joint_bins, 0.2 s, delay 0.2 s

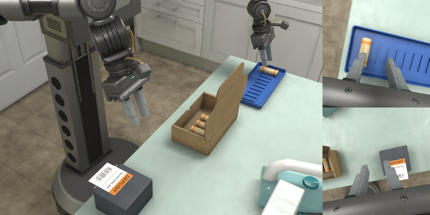R joints 125 49 -117 107 -71 6 -38, 568 -364 275, 34 2 -94, 7 -100 0, 30. L joints 99 47 -118 97 -56 -12 -38, 599 379 79, 34 2 -94, 7 -100 0, 40. Torso joints 782. Base. Camera 1031 -893 863, -47 62 -62, 80 60 0

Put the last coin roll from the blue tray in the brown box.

128 128 128 128 128 128 129 70 128 129 128 128 128 128 127 94 128 128 128 128
